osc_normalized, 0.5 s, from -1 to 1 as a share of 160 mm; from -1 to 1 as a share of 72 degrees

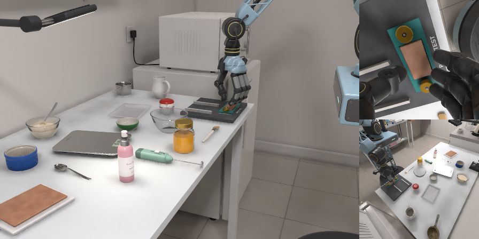R 547 -263 72, 0 0 -100, -89 45 0, 36, tips 0 -31 176, 30 29 178, 0 29 178, -30 28 178. Camera 264 1147 492, 32 -89 -34, -94 -34 0

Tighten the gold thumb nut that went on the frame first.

[-0.013, -0.197, -0.002, 0.001, 0.003, 0.613, 0.53, 0.000, 0.000, 0.000, 0.000, 0.000, 0.000, 0.000, 0.000, 0.000, 0.000, 0.000, 0.000]
